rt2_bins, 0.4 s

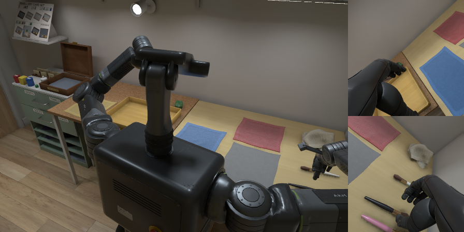R 569 -373 871, -1 -1 -100, 100 9 -1, 33, tips 15 22 124, 21 70 125, 4 71 125, -12 72 122, -27 74 109. L 472 311 1134, 0 0 -100, -100 0 0, 96, tips 15 12 123, 21 -106 124, 4 -106 125, -13 -107 122, -28 -104 102. Base. Camera -337 -272 1602, 71 46 -54, 54 -84 -1

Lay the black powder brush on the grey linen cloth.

0 135 124 100 128 127 134 163 128 125 128 128 130 128 128 128 128 128 128 128 128 128 128 128 128 128 128 128 128 0 128 128 128 128 128 128 128 128 128 128 128 128 128 128 128 128 128 128
